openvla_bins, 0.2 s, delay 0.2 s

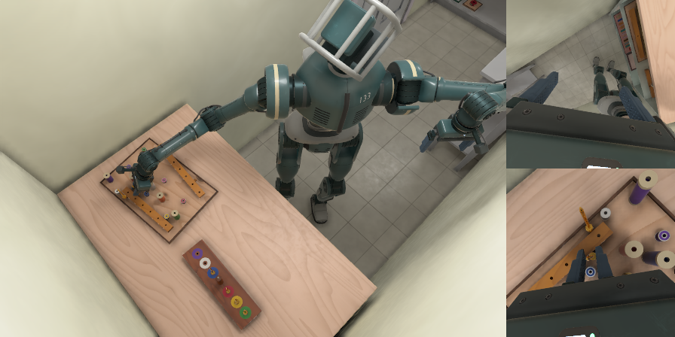R -480 89 1489, -45 55 70, -35 -83 43, 19. L 575 -65 1108, 1 45 89, -100 4 0, 110. Base. Camera 1421, -1 -45 -89

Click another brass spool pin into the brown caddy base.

128 128 128 128 128 128 44 128 128 128 128 128 128 255 128 128 128
